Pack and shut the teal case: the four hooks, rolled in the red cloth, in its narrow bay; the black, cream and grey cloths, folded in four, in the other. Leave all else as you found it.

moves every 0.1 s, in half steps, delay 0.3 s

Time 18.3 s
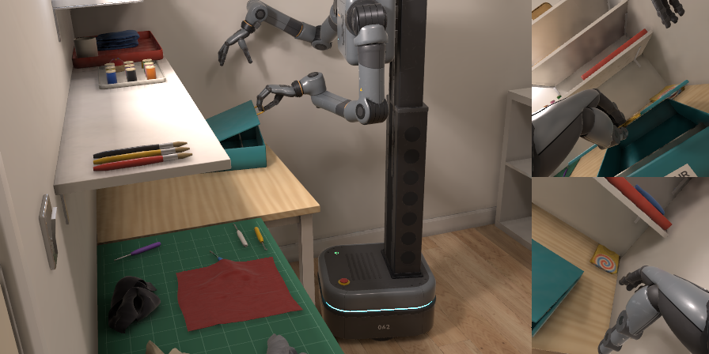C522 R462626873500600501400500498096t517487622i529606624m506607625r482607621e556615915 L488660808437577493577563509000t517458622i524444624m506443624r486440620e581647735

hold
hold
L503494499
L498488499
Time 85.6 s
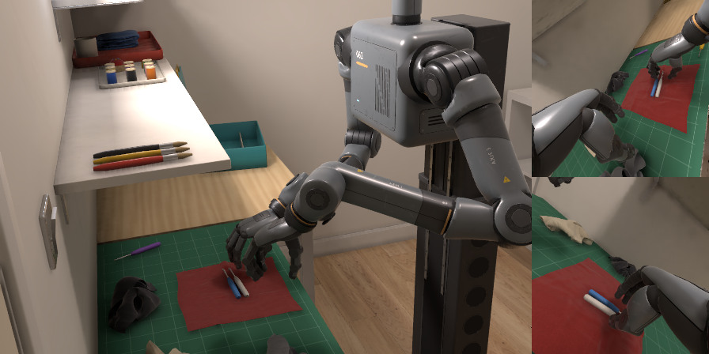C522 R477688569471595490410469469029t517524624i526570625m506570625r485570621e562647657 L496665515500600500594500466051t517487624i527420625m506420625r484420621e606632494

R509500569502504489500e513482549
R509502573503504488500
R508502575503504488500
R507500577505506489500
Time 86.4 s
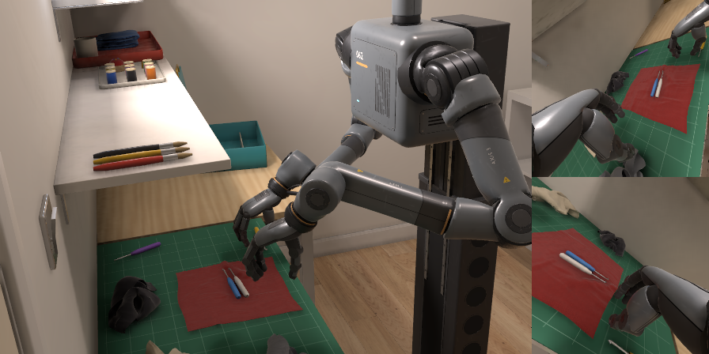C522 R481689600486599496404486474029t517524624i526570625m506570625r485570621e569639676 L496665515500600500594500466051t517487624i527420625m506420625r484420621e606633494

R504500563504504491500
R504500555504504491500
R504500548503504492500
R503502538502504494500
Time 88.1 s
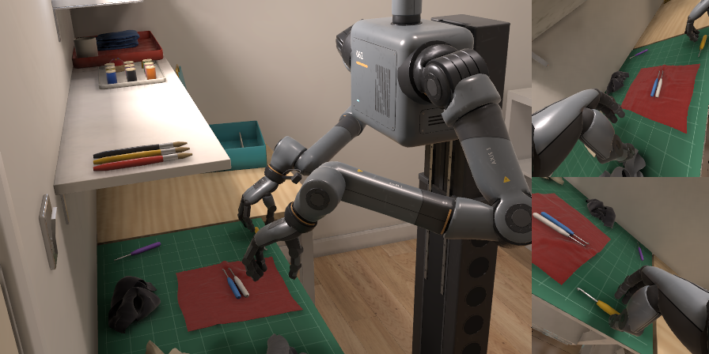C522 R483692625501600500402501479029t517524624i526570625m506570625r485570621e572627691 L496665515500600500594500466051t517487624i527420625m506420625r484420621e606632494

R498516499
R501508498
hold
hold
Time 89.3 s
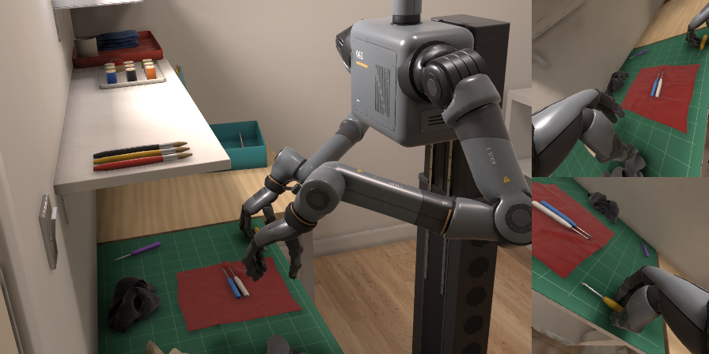C522 R483699624500600500402500479019t517529624i525565625m506565625r486565621e572629688 L496665515500600500594500466051t517487624i527420625m506420625r484420621e606632494

Rt500500499i500498500m500495500r500495500
Rt501503499i500498499m500499499r501493500
Rt501508498i500496498
Rt501513497i500494498m500500499r500498499
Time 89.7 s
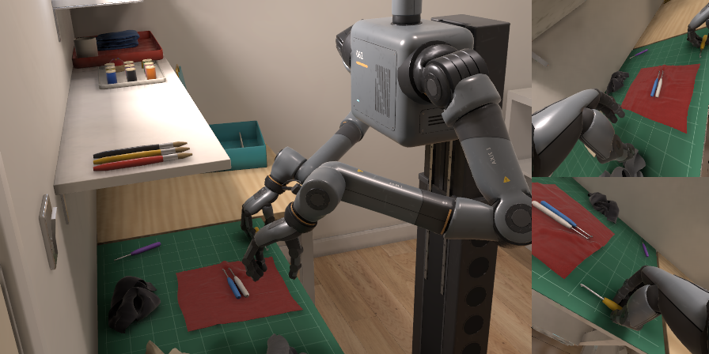C522 R483699624500600500402500479011t516532624i525559625m506560625r486559621e572629688 L496665515500600500594500466051t517487624i527420625m506420625r484420621e606632494

Rt501514496i499493498m500498499r500497499
Rt501512496
Rr500498499
Rt501511497r500497499
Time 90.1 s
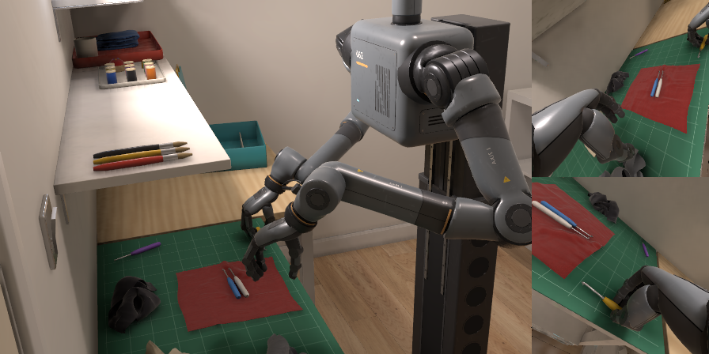C522 R483699625500600500402501479010t517533624i525559625m506559624r487556622e572629688 L496665515500600500594500466051t517487624i527420625m506420625r484420621e606632494

hold
hold
R500492500
R499482497
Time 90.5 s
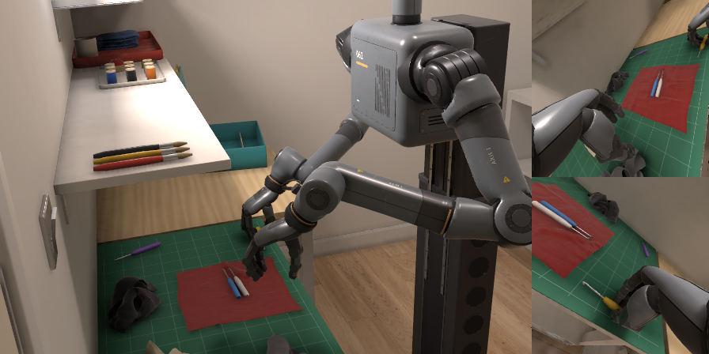C522 R483699625501600500402501479010t517533624i525559625m506559624r487556622e572629688 L496665515500600500594500466051t517487624i527420625m506420625r484420621e606632494

R499472494e493494510
R498468492
R498472489
R499480487
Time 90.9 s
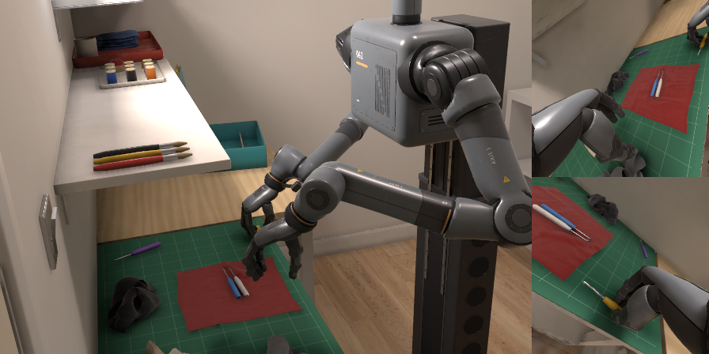C522 R483697624501600500402501479010t517533624i525559625m506559624r487555621e572629689 L496665515500600500594500466051t517487624i527420625m506420625r484420621e606632494

R499488480
R498494474501498503500
R497496464498498506500
R498498453497498508500
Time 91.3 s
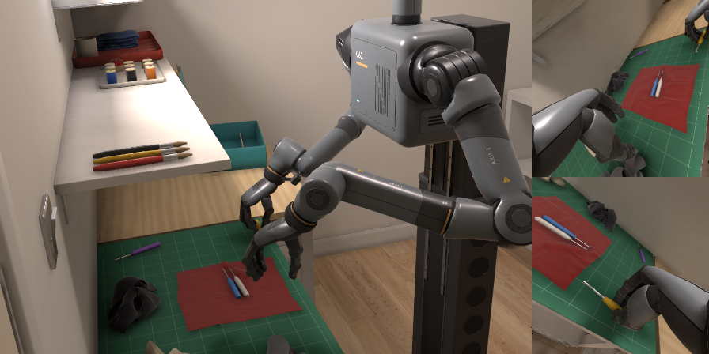C522 R483691622500600500402500479010t517533624i525559625m506559624r487555621e571629690 L496665515500600500594500466051t517487624i527420625m506420625r484420621e606632494

R497498443497496508500
R496498435498496511500
R497500428497496512500
R496500423497496512500e487526458
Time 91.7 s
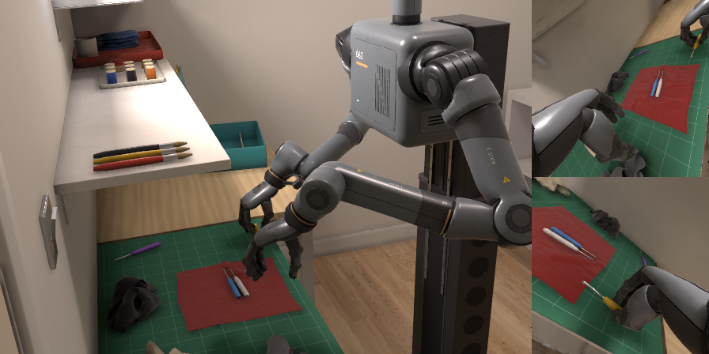C522 R482690613496600499403496477010t517533624i525559625m506559624r487555621e570633685 L496665515500600500594500466051t517487624i527420625m506420625r484420621e606632494

R497498421496494514500
R496498420496494514500
R496500423494494513500
R495500425496494514500
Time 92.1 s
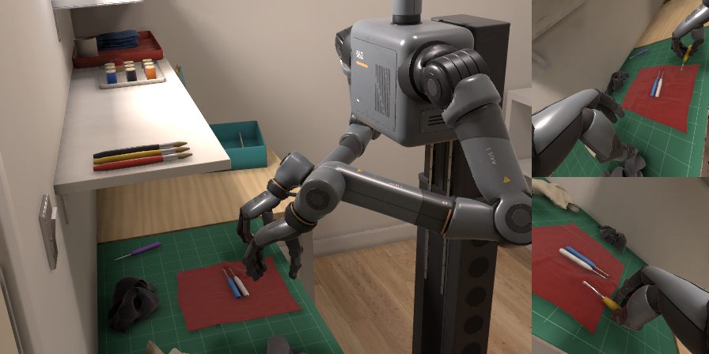C522 R481690596487599497404487474010t517533624i525559625m506559624r487555621e568639676 L496665515500600500594500466051t517487624i527420625m506420625r484420621e606632494

R496500427497496512500
R497498433495496511500
R498500441496496509500e483512467
R497500450497496508500
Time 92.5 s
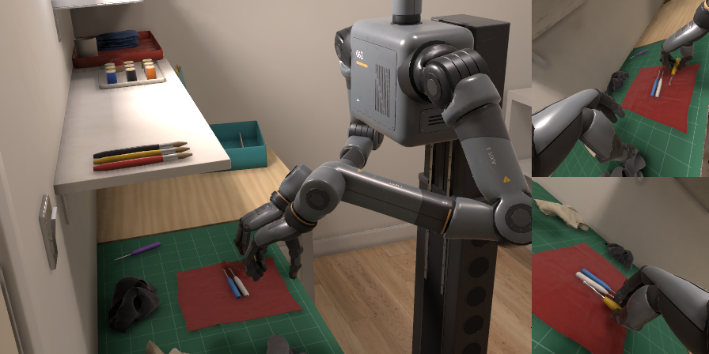C522 R480690579477597493407476471010t517533624i525559625m506559624r487555621e565644665 L496665515500600500594500466051t517487624i527420625m506420625r484420621e606632494

R498500463497498508500
R499500473498498506500
R498504482
R499506487499500502500
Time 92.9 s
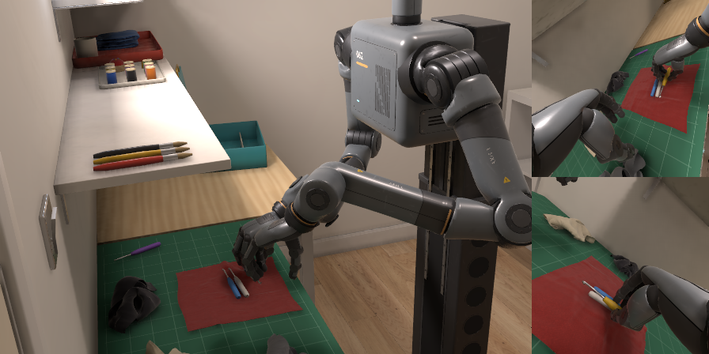C522 R479690566471595490410469469010t517533624i525559625m506559624r487555621e562647657 L496665515500600500594500466051t517487624i527420625m506420625r484420621e606632494

R499512490e489500498
R500518493499500502500e481500504
R499520494e478500504
R499520494e481500504
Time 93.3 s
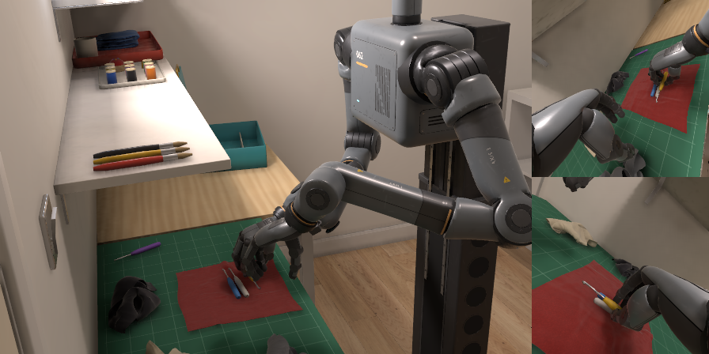C522 R479691562469594489411467469010t517533624i525559625m506559624r487555621e561647653 L496665515500600500594500466051t517487624i527420625m506420625r484420621e606632494

R499518497t500511497e487500501
R499514497
hold
hold
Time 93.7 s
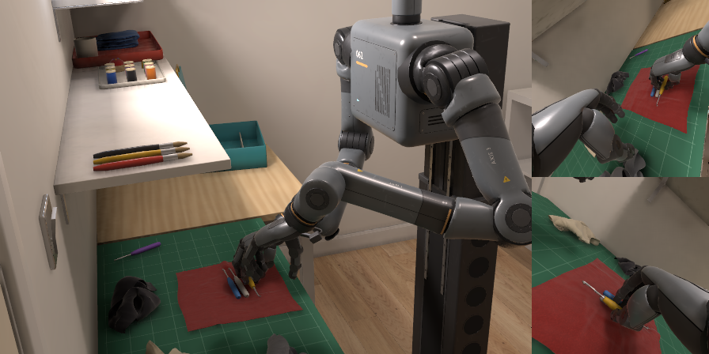C522 R479695561468594489411466469010t517533624i525559625m506559624r487555621e557647654 L496665515500600500594500466051t517487624i527420625m506420625r484420621e606632494

hold
Rt500506499i500496499m500499500r500499499
Rt501500500i500499500m500499500r500499500
Rt500499500i500501500m500501500r500501500
Rt500499500i500502500m500502500r500502500
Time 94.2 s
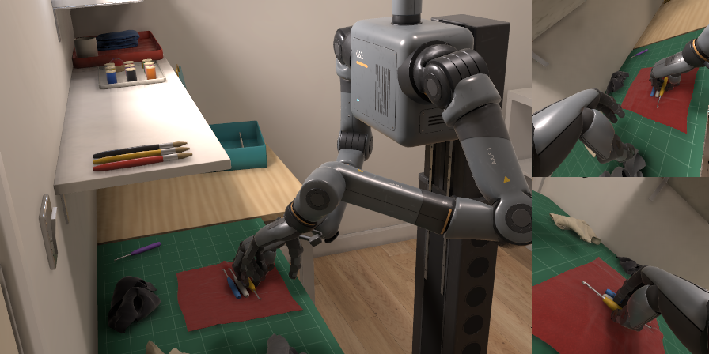C522 R479697560468594489411467469010t516533624i525558625m506559624r487555621e556647653 L496665515500600500594500466051t517487624i527420625m506420625r484420621e606632494

Rt500498500i500503500m500503500r500503500
Rt500498500i500503500m500503500r500504500
Rt500495499i501507499m500506500r499508500
Rt500497499r499508500
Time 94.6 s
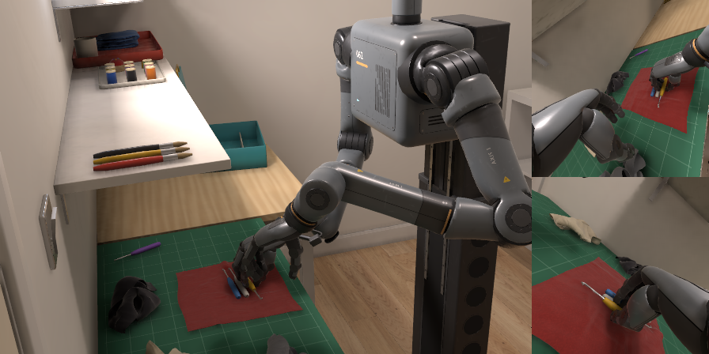C522 R479697560468594489411467469013t516531624i525560625m506560624r487555621e556647653 L496665515500600500594500466051t517487624i527420625m506420625r484420621e606632494

Rr499508500
hold
hold
hold
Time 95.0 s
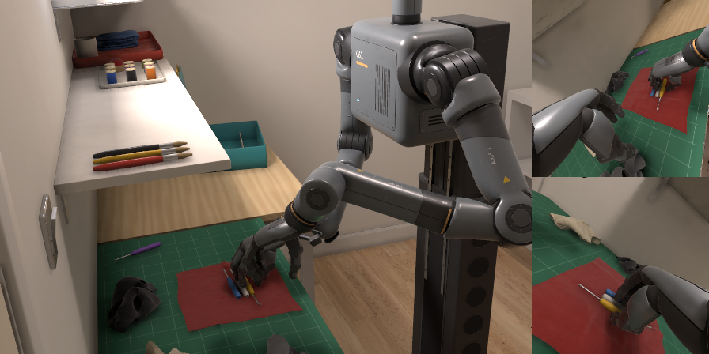C522 R479697560468594489411467469022t516527623i525566625m506565624r486563621e556647653 L496665515500600500594500466051t517487624i527420625m506420625r484420621e606632494

R503492502t500499500m500502500r500501500
R506484502t500498500i500501500r500502500
R507480500m500502500
R507478500t500497500i500502500m500502500r500502500
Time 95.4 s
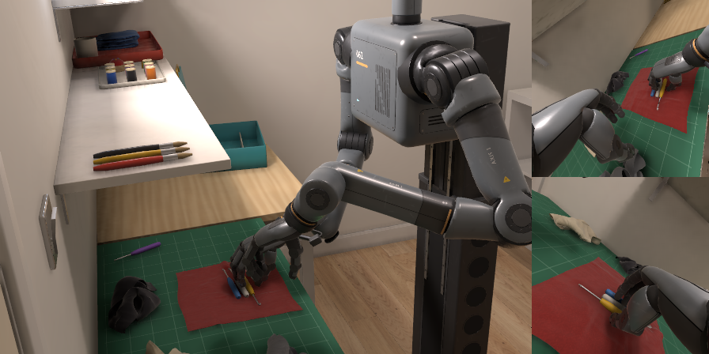C522 R479697560468594489411467469024t516527623i525568624m506567624r486568621e556647653 L496665515500600500594500466051t517487624i527420625m506420625r484420621e606632494

R506480502
R502486504
R498492506500502500500
R493498507500504500500
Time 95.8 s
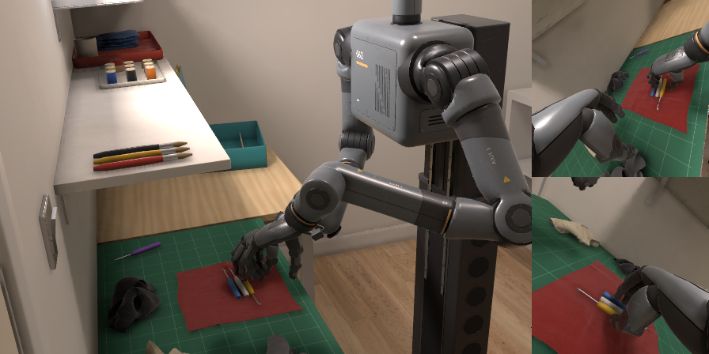C522 R480692561468594489411467469028t516525623i526569624m506569624r485570621e557647654 L496665515500600500594500466051t517487624i527420625m506420625r484420621e606632494

R485500512498506499500
R477500516499510497500
R469500520499514497500
R464500524499516494500
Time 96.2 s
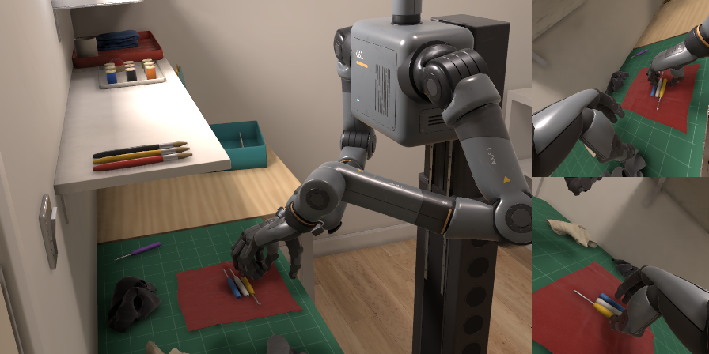C522 R480690562468594489411467470030t516523623i526570624m506570624r485570621e558647655 L496665515500600500594500466051t517487624i527420625m506420625r484420621e606632494

R459500528499518494500e480502494
R453500531499522494500e460500502
R446502534499524494500e462500496
R443502539499526494500e474502485
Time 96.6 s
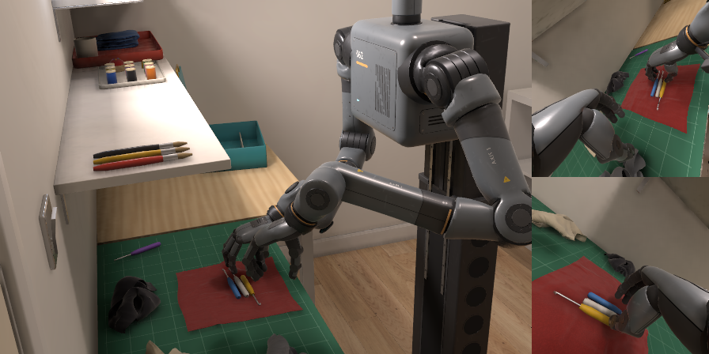C522 R473691566470595491407469479030t516523623i526570624m506570624r485570621e557647653 L496665515500600500594500466051t517487624i527420625m506420625r484420621e606632494

R440500539498528492500e471500486
R439500541498528492500e455496492
R433498542497530493500e453496488
R431500545498530492500e457496481
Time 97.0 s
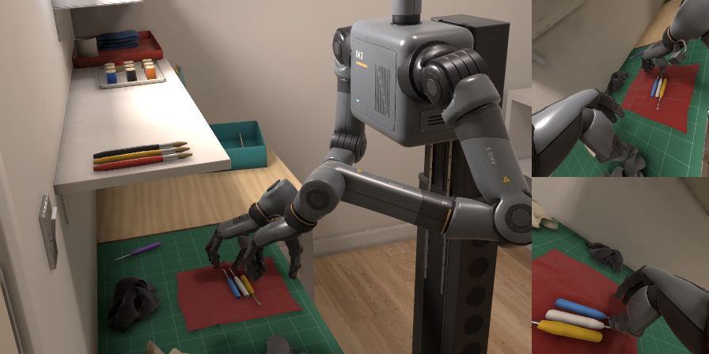C522 R462691574474596495404473497030t516523623i526570624m506570624r485570621e550648652 L496665515500600500594500466051t517487624i527420625m506420625r484420621e606632494

R431500545498530492500e447492486
R431500545498532492500e441488487
R430500547498532492500e447486479
R428500546498532492500e448484473
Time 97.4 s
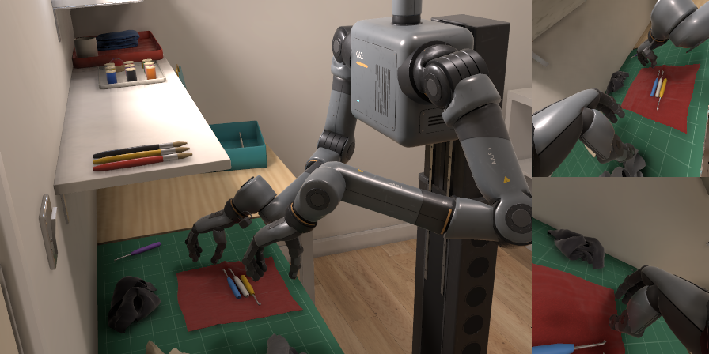C522 R448691584480598498404480519030t516523623i526570624m506570624r485570621e541647649 L496665515500600500594500466051t517487624i527420625m506420625r484420621e606632494

R429500544498532492500e438478480
R432500544500530493500e435474485
R434498545499530494500
R435498543497528493500
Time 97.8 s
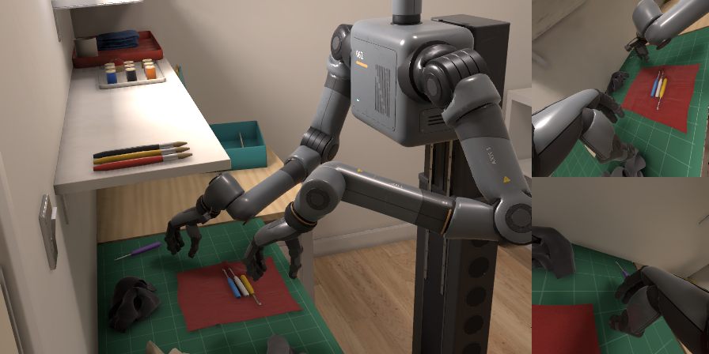C522 R432692594487599500410488543030t516523623i526570624m506570624r485570621e528644644 L496665515500600500594500466051t517487624i527420625m506420625r484420621e606632494

R440500539497526493500
R444500537499526494500
R448500535499524494500
R452498533499520494500
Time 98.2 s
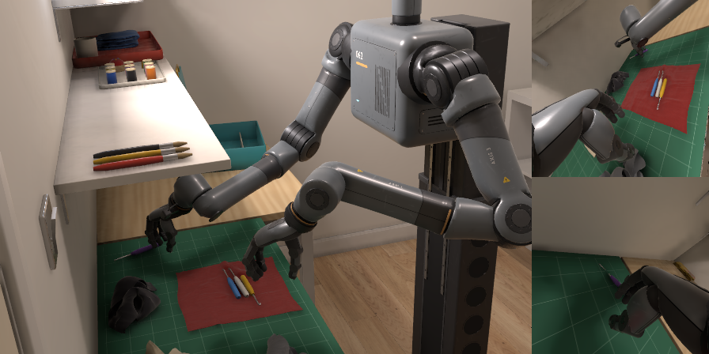C522 R417692603493600501422494562030t516523623i526570624m506570624r485570621e515638639 L496665515500600500594500466051t517487624i527420625m506420625r484420621e606632494

R457500529501518496500
R464500524499516497500
R479498513
R495498504500502500500
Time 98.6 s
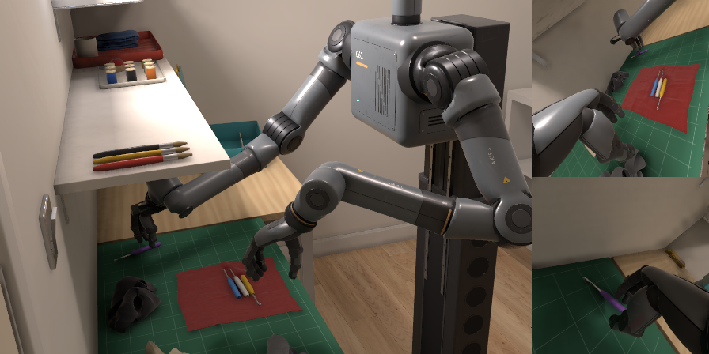C522 R406692611499600500434499575030t516523623i526570624m506570624r485570621e504629632 L496665515500600500594500466051t517487624i527420625m506420625r484420621e606632494

hold
hold
R502506501
R500512500
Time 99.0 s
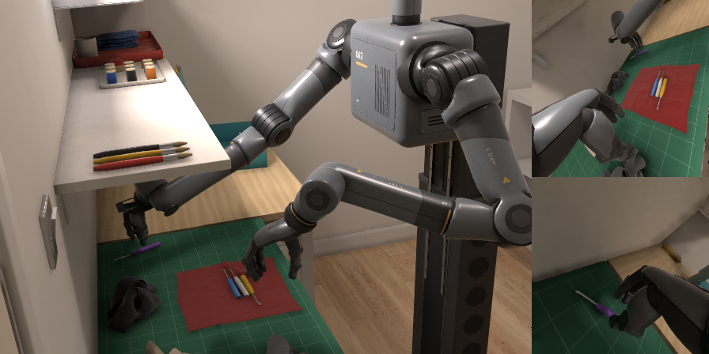C522 R401692614500600499439501580030t516523623i526570624m506570624r485570621e498622627 L496665515500600500594500466051t517487624i527420625m506420625r484420621e606632494

R500516500
R502518501
R504520501
R503520499
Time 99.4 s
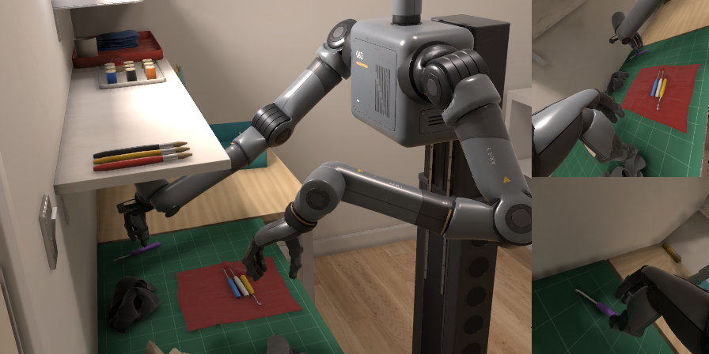C522 R401694614500600499439501580030t516523623i526570624m506570624r485570621e498622626 L496665515500600500594500466051t517487624i527420625m506420625r484420621e606632494

R501516498500498500500
R500512500
hold
hold
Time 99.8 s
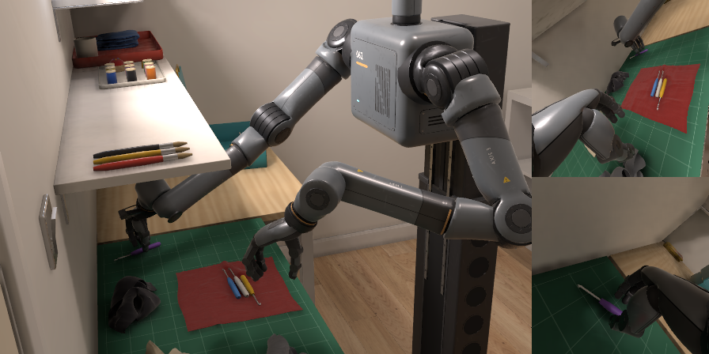C522 R401698614500600499439501580030t516523623i526570624m506570624r485570621e497620624 L496665515500600500594500466051t517487624i527420625m506420625r484420621e606632494

hold
R502500501t501504500i500496500m500495500r501494500
hold
Rt500504500i500496500m500495500r501494500
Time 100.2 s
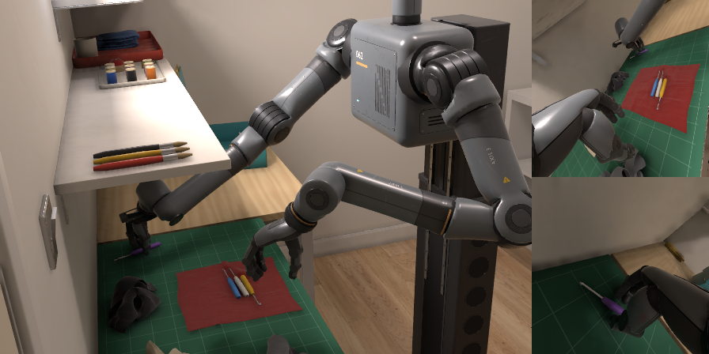C522 R401700614500600500439501579030t516523623i526570624m506570624r485570621e497620622 L496665515500600500594500466051t517487624i527420625m506420625r484420621e606632494

Rt500503500i500496500m500495500r501494500
Rt500503500i500496500m500495500r501494500
Ri500496500m500495500r501494500
Rt500503500i500496500m500495500r501494499
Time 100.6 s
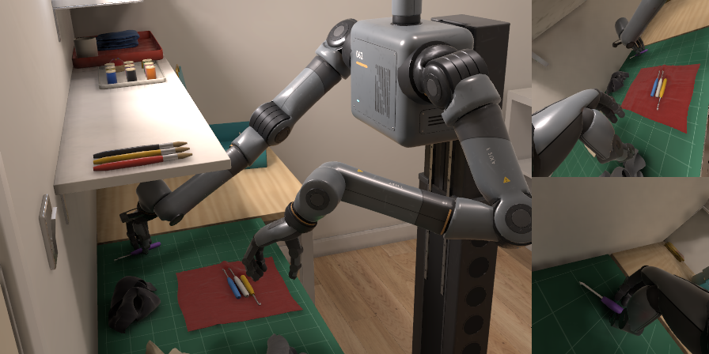C522 R402700614500600500439501579021t517527623i525566624m506565624r486564621e497620623 L496665515500600500594500466051t517487624i527420625m506420625r484420621e606632494

Rt500503500i500496500m500495500r501494499
Rt500504500i500496500m500495500r501494500
Rt500499500i500495500m500501500
Ri500495500m500501499r500499500
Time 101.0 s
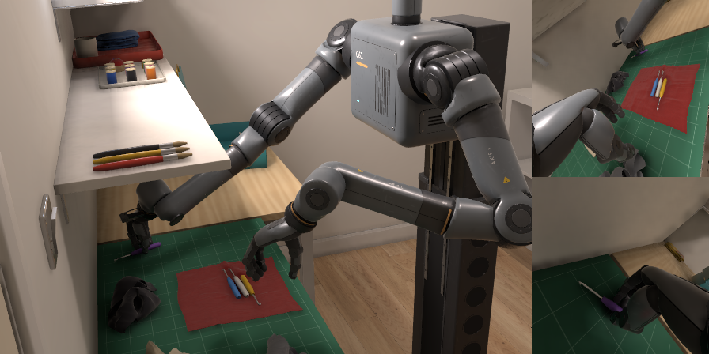C522 R402700614500600500439501579013t517530623i525561625m506559625r487556621e497620623 L496665515500600500594500466051t517487624i527420625m506420625r484420621e606632494

Rt500504499i500499499m500498499r500499499
Rt501510498i500499499m500496499
Rt501513497i500497498m500495499
R500500500i500495498
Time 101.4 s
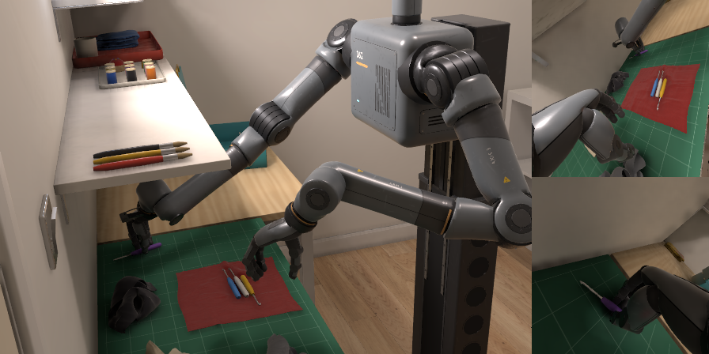C522 R401700614500600500439501579012t517528624i524557625m506558624r487552621e497620623 L496665515500600500594500466051t517487624i527420625m506420625r484420621e606632494

hold
hold
R501494498
R505484496
R508476496
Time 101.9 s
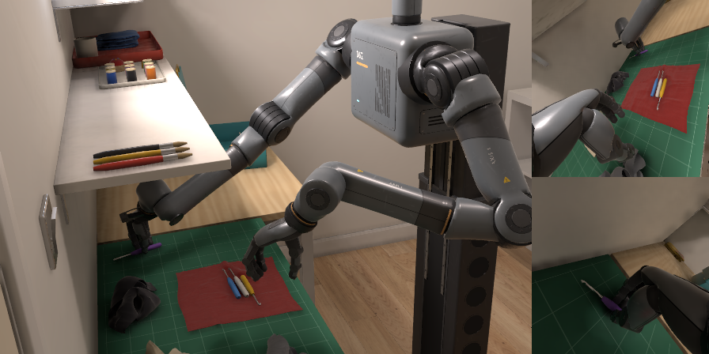C522 R402700614500600500439501579009t517531623i524558624m506556625r487553621e497620623 L496665515500600500594500466051t517487624i527420625m506420625r484420621e606632494

R510474492
R513476492
R514482490
R515490488500498500500
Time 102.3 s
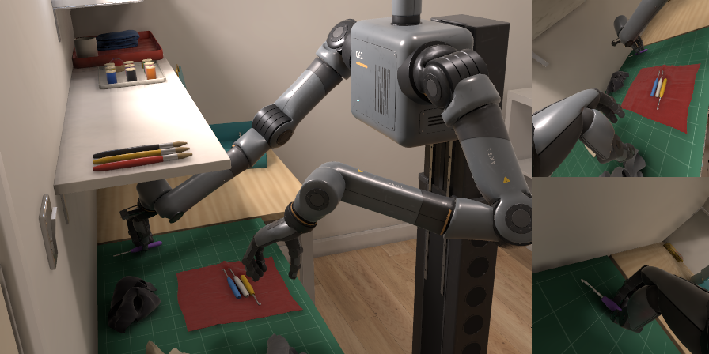C522 R402697613500600500439500579009t517531623i524558624m506556625r487552621e499623626 L496665515500600500594500466051t517487624i527420625m506420625r484420621e606632494

R519496486500496500500
R526498483500494500500
R529498478500490500500
R531498475500486500500e520520523
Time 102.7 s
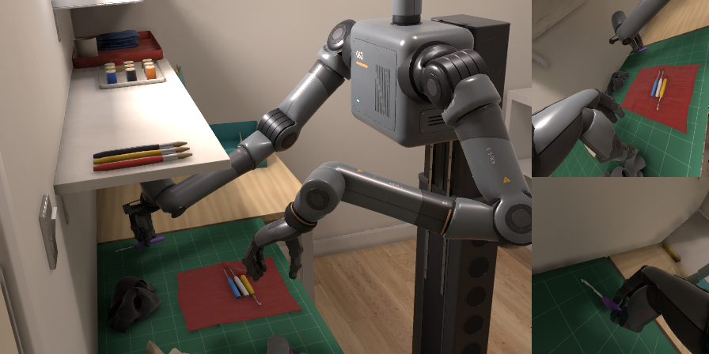C522 R405692611500600500438500579009t517531623i524558624m506556625r487552621e502627629 L496665515500600500594500466051t517487624i527420625m506420625r484420621e606632494

R536498471501484498500e519518532
R540498469499480497500m500495498e524520528
R542500466498478499500e530524523
R544500462500476500500
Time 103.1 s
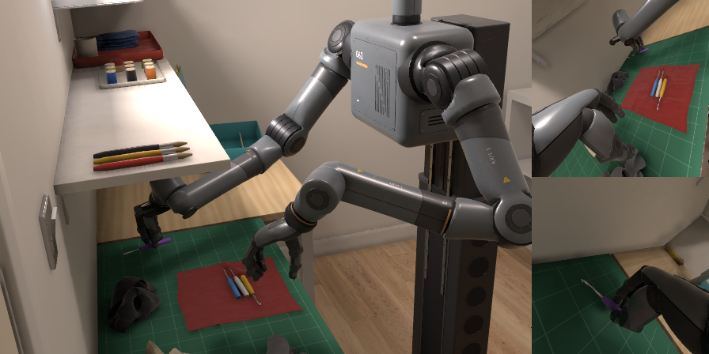C522 R412692607500600500433500574009t517531623i524558624m506556625r487552621e507632633 L496665515500600500594500466051t517487624i527420625m506420625r484420621e606632494

R548500460500474500500
R551498457498472499500
R552498455499470497500
R553500456499470497500
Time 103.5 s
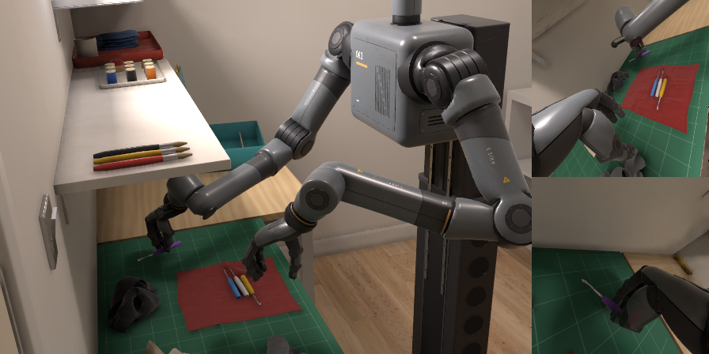C522 R421692599500600500421500562009t517531623i524558624m506556625r487552621e514637639 L496665515500600500594500466051t517487624i527420625m506420625r484420621e606633494

R554500455498470499500
R554500455498470499500
R554500455498468499500
R553500456500468500500
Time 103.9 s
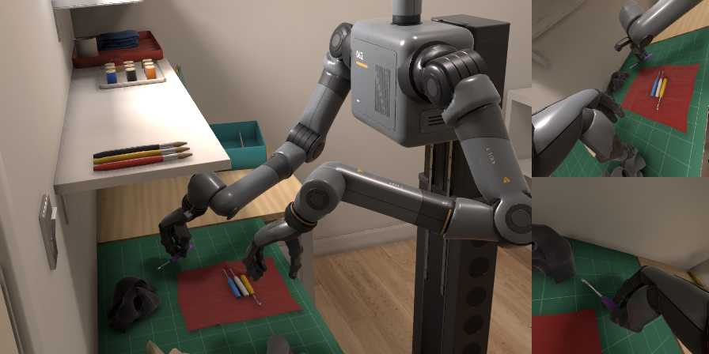C522 R433691590500600500410500543009t517531623i524558624m506556625r487552621e521641642 L496665515500600500594500466051t517487624i527420625m506420625r484420621e606633494

R553500456500468500500
R552500455498468499500
R551500457499470497500
R549500458498470499500
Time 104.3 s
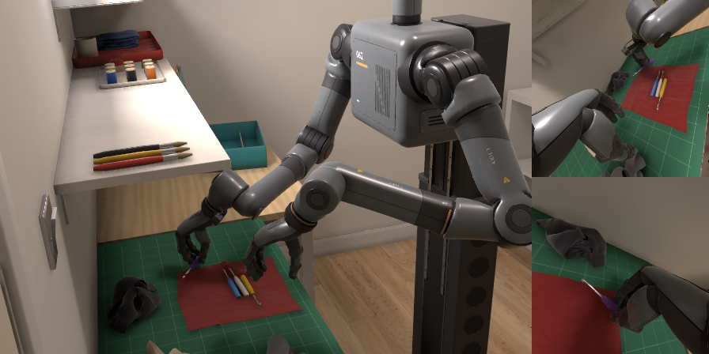C522 R445691580500600500402500520009t517531623i524558624m506556625r487552621e527643645 L496665515500600500594500466051t517487624i527420625m506420625r484420621e606633494

R548500460498470499500
R543500464500472500500
R539500466500476500500
R538500468498478499500
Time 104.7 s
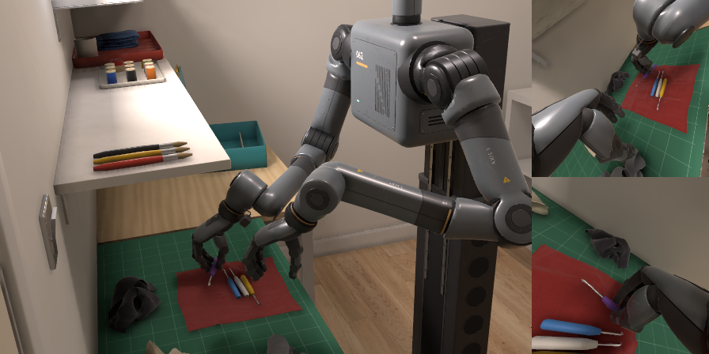C522 R456691570500600500400500496009t517531623i524558624m506556625r487552621e531644648 L496665515500600500594500466051t517487624i527420625m506420625r484420621e606633494

R536500471499478497500
R531500475501480498500
R524500478500484500500
R513500487498492499500
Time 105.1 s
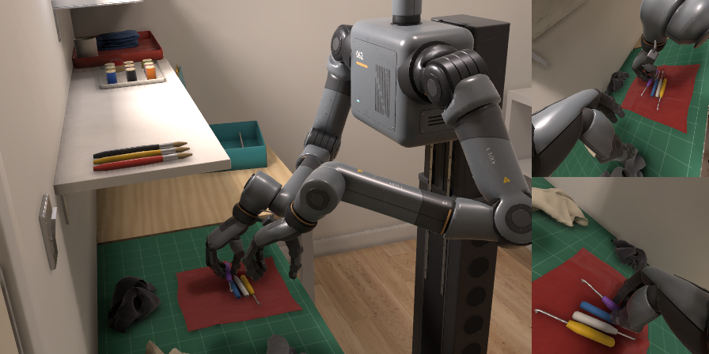C522 R466691562500600500403500477009t517531623i524558624m506556625r487552621e532645649 L496665515500600500594500466051t517487624i527420625m506420625r484420621e606633494

Ri500496499m500494497
hold
hold
R502502501
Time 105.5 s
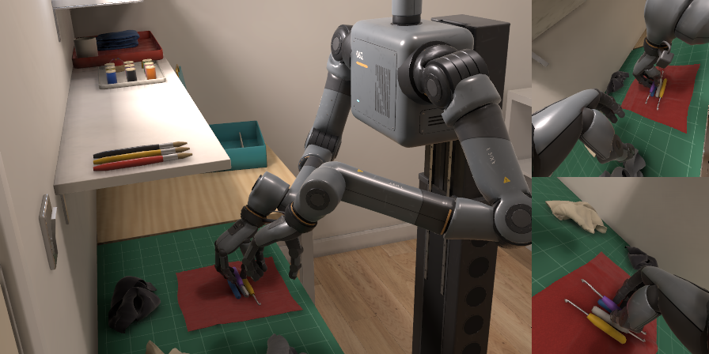C522 R471691558500600500406500466009t517531623i524558624m506556625r487552621e533645649 L496665515500600500594500466051t517487624i527420625m506420625r484420621e606633494

R502504501
R502508501
R502510501
R502510501
